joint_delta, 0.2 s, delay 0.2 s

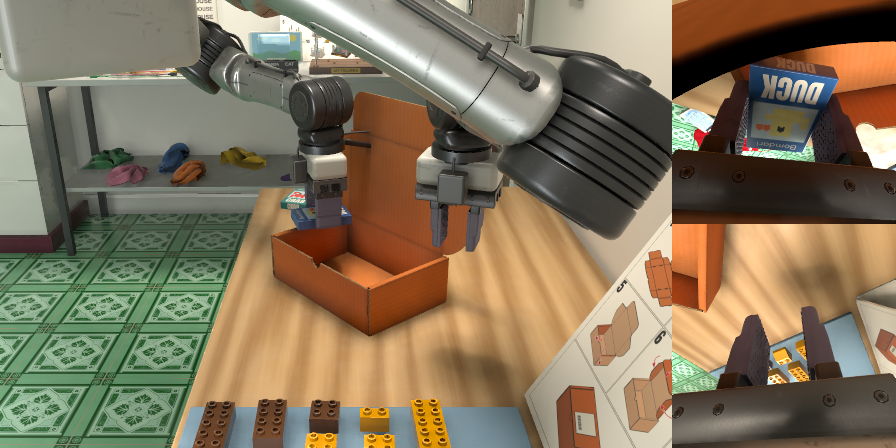R joints 49 47 -79 121 56 -87 32, 379 -185 160, 0 0 -100, 65 -76 0, 30. L joints 43 33 -84 117 46 -89 70, 332 91 104, 0 0 -100, -21 -98 0, 53. Torso joints 448. Base. Camera -119 -817 510, 43 82 -39, 88 -47 -1

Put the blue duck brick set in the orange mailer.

R499497500499499501501500 L473376546413476445709491 B500500500
